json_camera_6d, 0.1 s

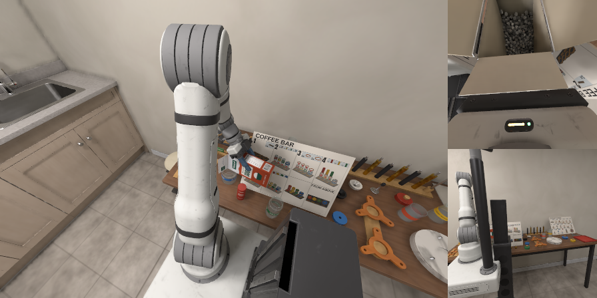R 118 63 688, 54 78 30, 55 -60 58, 51. Base. Head -66 47. Camera 757, 0 -68 -73
{"arm": {"position": [0.118, 0.063, 0.688], "rotation": [-0.634, 0.151, 0.759, 0.550, -0.602, 0.579], "gripper": 0.051}, "base": [0.000, 0.000, 0.000], "head": [-1.149, 0.820]}

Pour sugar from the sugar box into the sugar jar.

{"arm": {"position": [0.114, 0.062, 0.690], "rotation": [-0.599, 0.199, 0.776, 0.550, -0.602, 0.579], "gripper": 0.047}, "base": [0.000, 0.000, 0.001], "head": [-1.148, 0.820]}
